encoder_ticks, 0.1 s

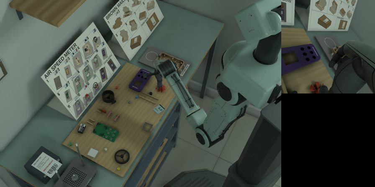R joints 5 2 112 -18 -80 28, 573 -88 850, 1 -1 -100, 82 -57 1, 36, tips 21 19 136, 20 96 143, 8 52 90, -14 49 80. Torso joints 665. Base. Camera -284 667 2288, 47 -35 -81, -61 -79 -1
2104,2070,3322,1844,1134,2361,36,21,19,136,20,96,143,8,52,90,-14,49,80,665,0,0,2048

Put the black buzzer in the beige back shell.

2063,2032,3357,1881,1148,2308,27,22,25,129,22,87,131,8,52,90,-14,49,80,665,0,0,2048
